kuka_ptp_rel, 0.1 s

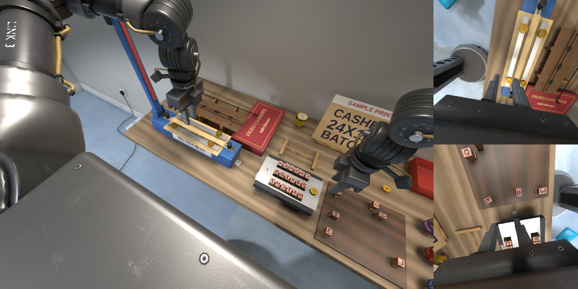R joints 102 20 -114 105 -68 6 83, 501 -155 113, 0 0 -100, -100 -2 0, 36. L joints 122 49 -121 126 -73 14 73, 430 330 209, 0 0 -100, 100 -1 0, 27. Torso joints 761. Base. Camera 113 39 620, 52 31 -80, 51 -86 0

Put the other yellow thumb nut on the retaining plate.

R: PTP_REL {A1 1.08, A2 0.80, A3 -2.62, A4 -2.11, A5 1.86, A6 1.48, A7 -13.72}
L: PTP_REL {A1 -0.02, A2 0.06, A3 -0.01, A4 0.08, A5 0.02, A6 -0.08, A7 0.02}
